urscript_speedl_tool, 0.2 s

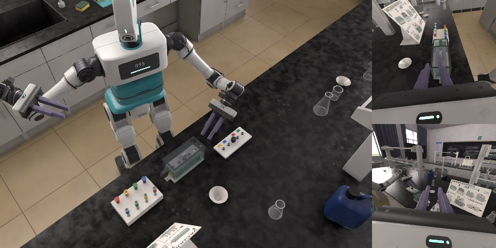R -461 903 760, 96 17 -24, -26 9 -96, 26. L 108 1185 860, -53 57 -63, -77 0 64, 28. Base. Camera 1357, 1 79 62, 100 -1 0

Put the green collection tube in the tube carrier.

speedl(in_tool([0.000, 0.000, 0.000, 0.00, 0.00, 0.00]), a=5) # right
rq_move(203) # right
speedl(in_tool([-0.111, -0.070, -0.185, 0.25, 0.02, -0.17]), a=5) # left
rq_move(198) # left
set_base([0.000, 0.000, 0.00])
